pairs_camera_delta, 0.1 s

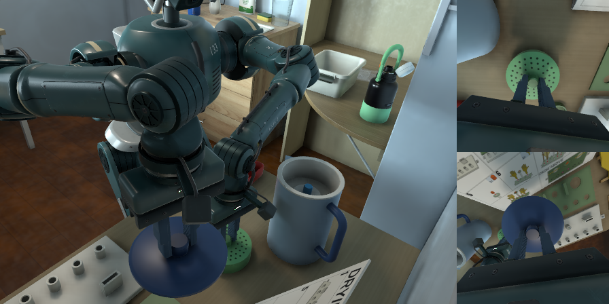R -66 115 466, -4 81 58, -82 31 -49, 26. L -4 181 752, -5 82 58, -77 34 -55, 20. Base. Camera 1387, 5 -82 -58

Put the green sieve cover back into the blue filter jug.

R: position x=+0 y=+0 z=+0 grip=-26 | L: position x=+0 y=-7 z=-5 grip=-20 | base forward=+0 left=+0 turn_left=+0.0
